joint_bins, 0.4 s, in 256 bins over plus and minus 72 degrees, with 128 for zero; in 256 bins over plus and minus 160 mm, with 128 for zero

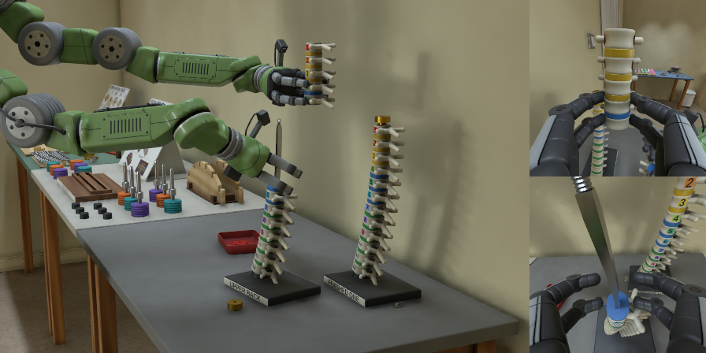R joints 27 -18 60 54 69 -71 59, 635 -292 236, 79 34 -51, 30 -94 -16, 39, tips 18 -29 131, 18 27 130, -18 28 130, -18 -28 130. L joints -22 42 32 12 102 -59 15, 703 -257 403, 30 -95 -10, -95 -30 0, 29, tips 18 22 146, 18 -23 146, -18 -24 146, -18 23 146. Torso joints 763. Base. Camera 213 -1713 520, 25 95 -19, 97 -26 -1

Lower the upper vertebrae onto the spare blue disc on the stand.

127 123 146 137 120 115 144 84 128 128 128 128 128 128 128 127 128 128 129 128 128 128 128 128 128 128 128 28 128 128 128 128 128 127 128 128 129 128 128 128 128 128 128 128
